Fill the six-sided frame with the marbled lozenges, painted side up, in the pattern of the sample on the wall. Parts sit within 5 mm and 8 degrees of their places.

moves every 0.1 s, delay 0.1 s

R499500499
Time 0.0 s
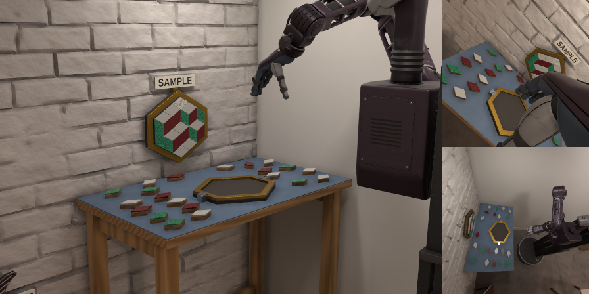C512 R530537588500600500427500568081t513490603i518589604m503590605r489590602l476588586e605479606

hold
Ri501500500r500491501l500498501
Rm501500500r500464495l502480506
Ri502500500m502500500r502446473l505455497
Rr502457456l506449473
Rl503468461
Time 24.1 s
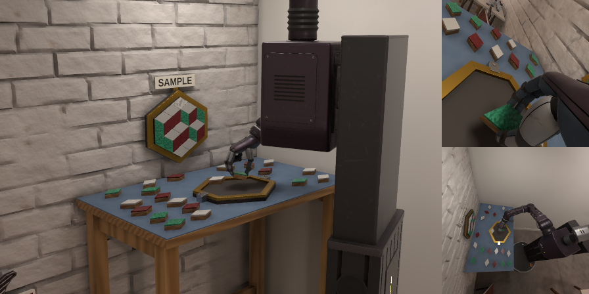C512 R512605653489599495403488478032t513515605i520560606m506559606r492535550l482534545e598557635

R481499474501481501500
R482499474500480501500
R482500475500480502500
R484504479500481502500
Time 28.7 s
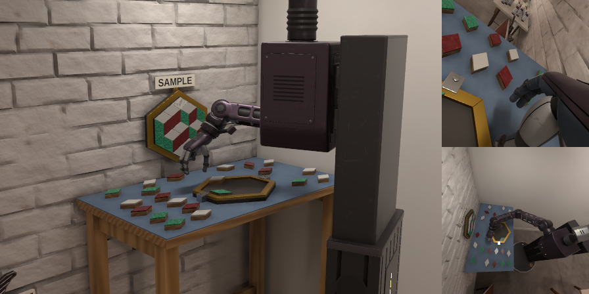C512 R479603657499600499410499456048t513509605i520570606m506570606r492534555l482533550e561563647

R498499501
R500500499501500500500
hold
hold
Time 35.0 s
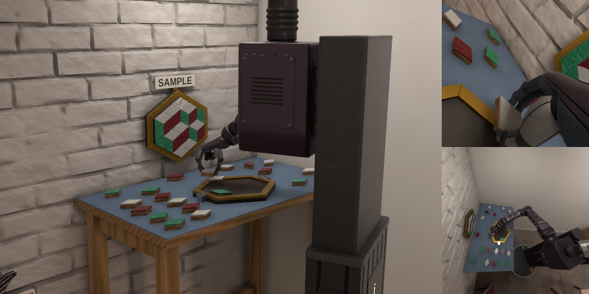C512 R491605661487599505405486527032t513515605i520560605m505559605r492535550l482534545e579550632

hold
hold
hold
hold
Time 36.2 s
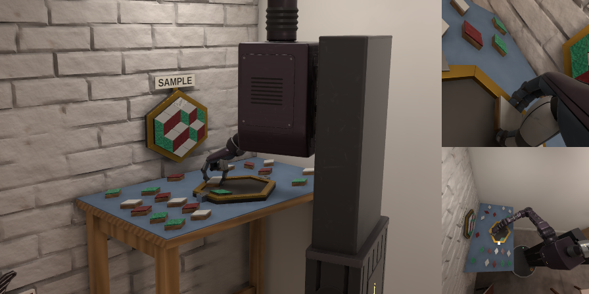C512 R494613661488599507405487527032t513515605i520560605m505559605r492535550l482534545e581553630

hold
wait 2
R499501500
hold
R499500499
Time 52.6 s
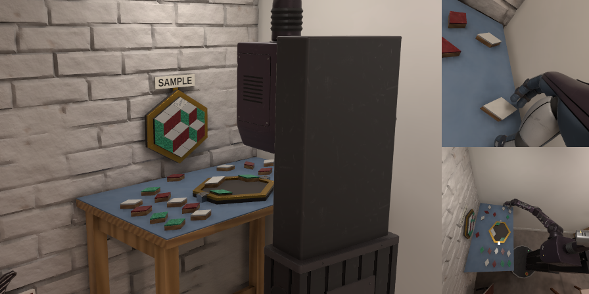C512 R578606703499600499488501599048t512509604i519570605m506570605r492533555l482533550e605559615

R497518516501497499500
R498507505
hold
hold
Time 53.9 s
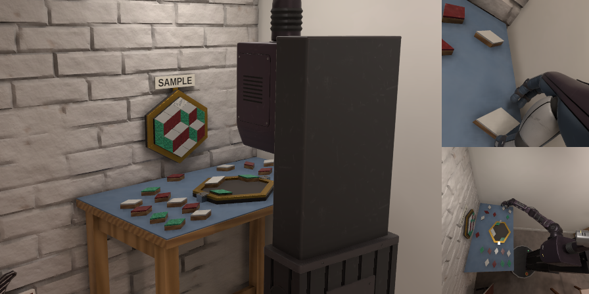C512 R578612710500600500485500599048t512509604i519570605m506570605r492533555l482533550e594560621

R499515498m500495500
Rt500504500i500495500m500495500
Rt500504500m500495500
Ri500496500m500495500
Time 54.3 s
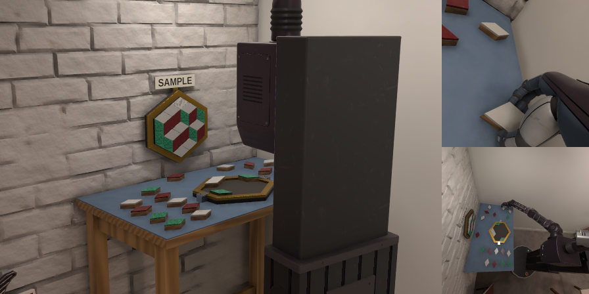C512 R578617709500600500485500599035t513516604i520563605m506563605r492533555l482533550e592561621

Rt500498500i500501500m500498500
R500497498t500504500i499499500r500500499l500500499
R500488498t501507499r500500498l500500498
R498478498501500500500i499497500m500498499r500500497
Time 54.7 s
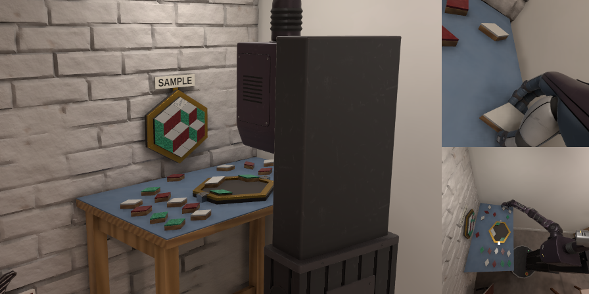C512 R578616709500600500485500599034t513516604i520562605m506561605r492533555l482533550e592561621

R489471493502500501500t500506499i500497500m500497499l501500498
R478471487502499501500i500496500m500496499r500500498l501501498
R466481480502498500500r500500498
R456492476502498500500l500500498
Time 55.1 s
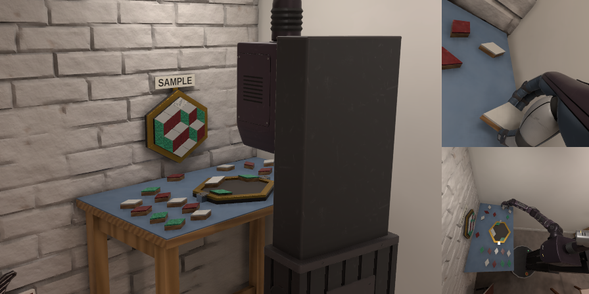C512 R572606706500600503484497599032t513517604i520562605m506562605r492533552l482534547e598560619

R452498474502499501500
R451500474502499501500r500501499l500500499
R452500475502499501500
R452500474502498500500
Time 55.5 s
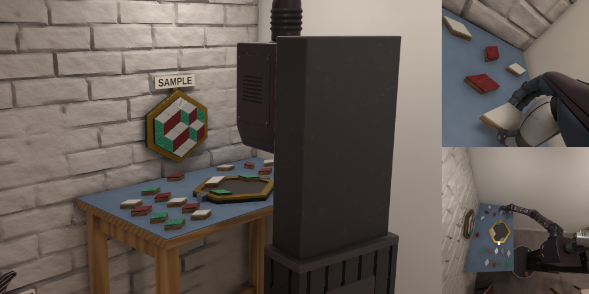C512 R552605696499600506482494598032t513517604i520561606m506561605r492534551l482534546e597565615

R452500474502498500500
R452500474502498501500
R452499475502499501500
R452499474502499501500
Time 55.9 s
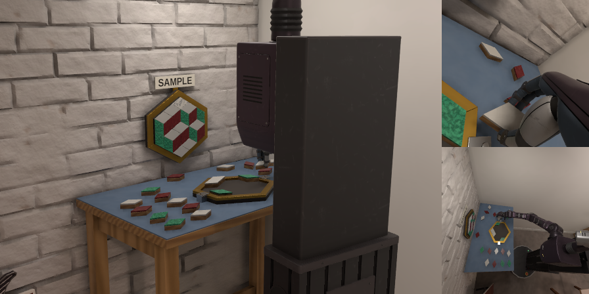C512 R533605686498600509480491598032t513517604i520561606m506561605r492534550l482534545e589572614

R452499474502499500500
R453500475502498500500e472510498
R461504479502498501500e477508497
R471507484502498501500
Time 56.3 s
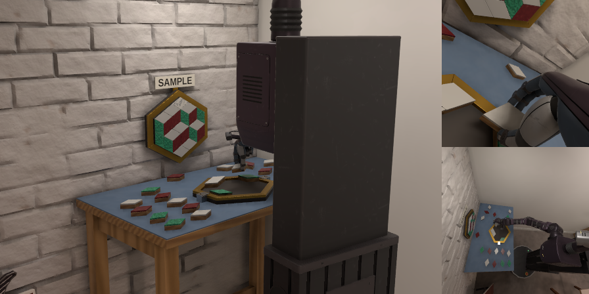C512 R513605676497599512478488597032t513517604i520561606m506561605r492534550l482534545e578577613

R484505491
hold
hold
R500500499
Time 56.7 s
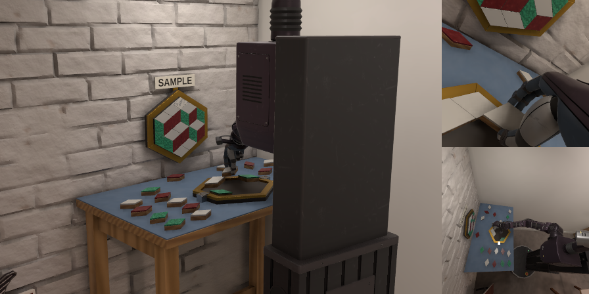C512 R507607673497599513477486596032t513517604i520561606m506561605r492534550l482534545e573580611

hold
R500506499501501501500
R501516499501501503500
R501520499501501504500
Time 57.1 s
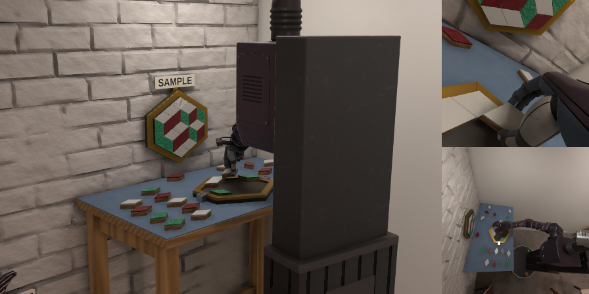C512 R507609673496599514478485596032t513517604i520561606m506561605r492534550l482534545e573580611

R499513499
R498506499
hold
hold
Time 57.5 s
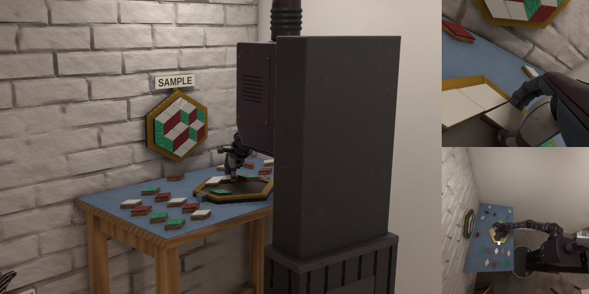C512 R507614673493599515479484597032t512517604i520561606m506561605r492534550l482534545e573582608

hold
Rt500503500i500499500m500498500
Rt500499500i500499500m500499500
Rt500498500i500502500m500502500
Rt500496500i500504500m500504500
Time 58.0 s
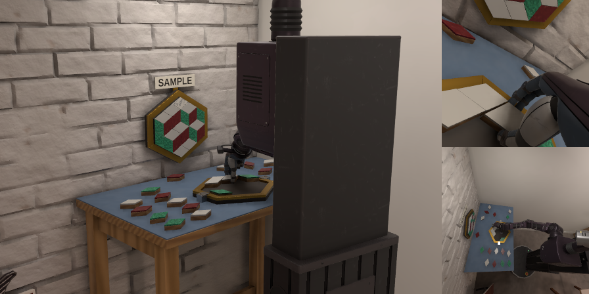C512 R507614673493599515479484597034t512516604i520562606m506562606r492534550l482534545e573582608

Rt500493500i500509500m500508500r500500501l500500501
Rt500494500i500507500r500499502
Ri500504500r500499503l500500501
Rt501499500l500500501
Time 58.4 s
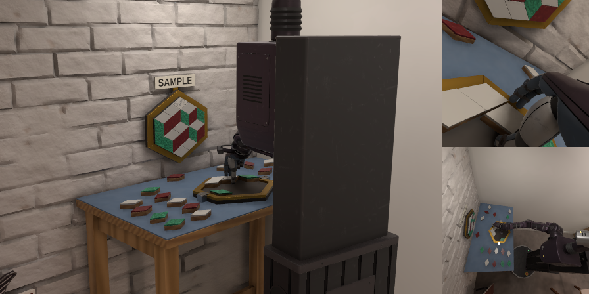C512 R507614673493599515479484597048t512509604i520570606m506570606r492533552l482534546e573582608

R499499501r500500502l500500501
R498499505r500500502l500500501
R498500506l501499503
R498500505
R499499501
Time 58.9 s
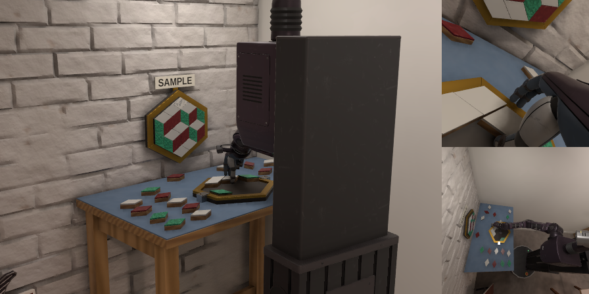C512 R507614674493599515479484597048t513509604i520570606m506570606r492533555l482533548e572582609

R500498496l500500501
R501490494
R500476496499500499500
R504473504498501499500
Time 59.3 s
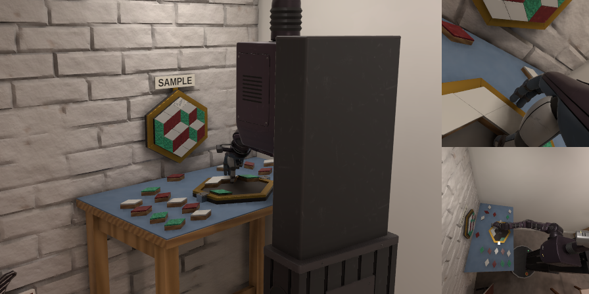C512 R507612674493599515479484597048t513509604i520570606m506570606r492533555l482533550e572581609

R511483514497501498500
R522493525496500498500
R531498535496500498500
R536499540497501498500
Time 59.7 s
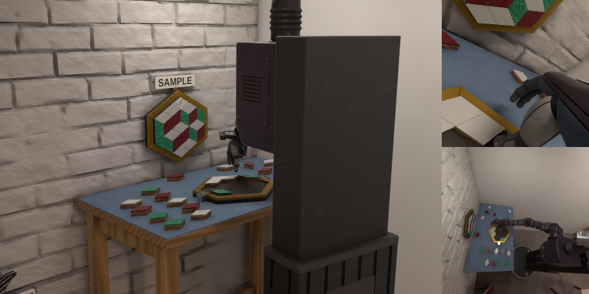C512 R512605679495599511480489597048t513509604i520570606m506570606r492533555l482533550e574577614

R537499541497501498500
R537498541497501498500
R538499542497501499500
R534506538497500499500
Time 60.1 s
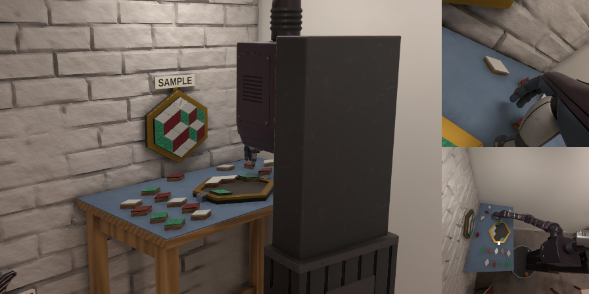C512 R527605696498600505480495598048t513509604i520570606m506570606r492533555l482533550e576570620

R527519531497500498500
R517522518498501498500
R507512507
hold
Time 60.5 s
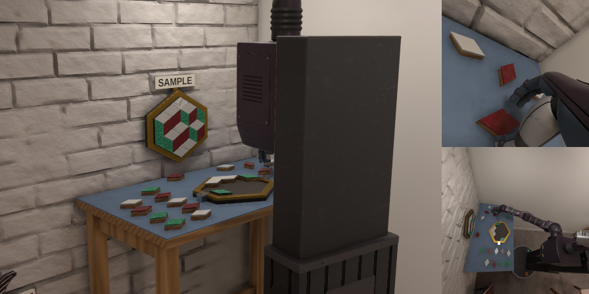C512 R539611710500600500481500598048t513509604i520570606m506570606r492533555l482533550e572563625

R499499498
hold
hold
hold
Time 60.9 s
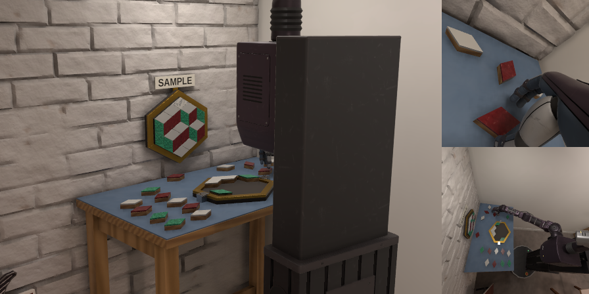C512 R539612710500600501481499598048t513509604i520570606m506570606r492533555l482533550e571563626

R500509499499499500500t500505500i500496500m500495500
R500517499
R499514498t500505500i500496500m500495500
Rt500504500i500495500m500494500
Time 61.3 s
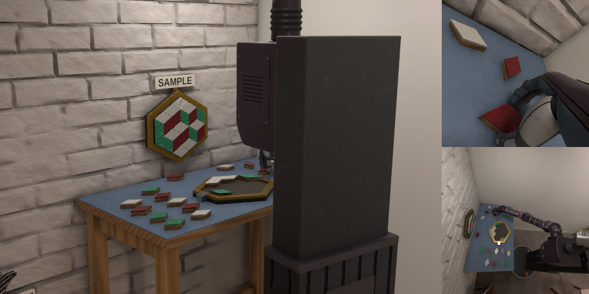C512 R539617710500600499480501598041t513513604i520567606m506566606r492533555l482533550e570563626

Rt500504500i500494500m500494500
Rt500504500i500494500m500494500
Rt500499500i500493499m500499499
R500497499t500501500i500498499m499498499
